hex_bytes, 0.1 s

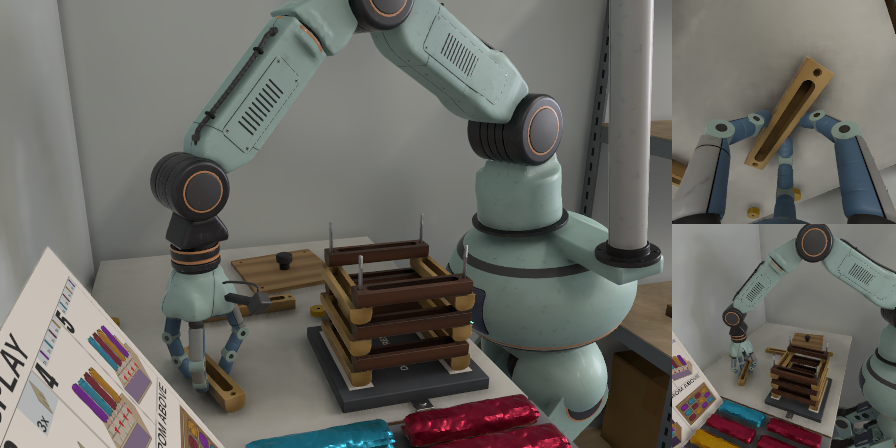R -173 421 680, 0 100 0, -82 1 -58, 33, tips 0 -25 148, 20 14 147, -20 14 148. Base. Camera 444, 0 31 95, 100 0 0

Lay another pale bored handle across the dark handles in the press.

800800800800800800E01800800800800800800800800800800800800
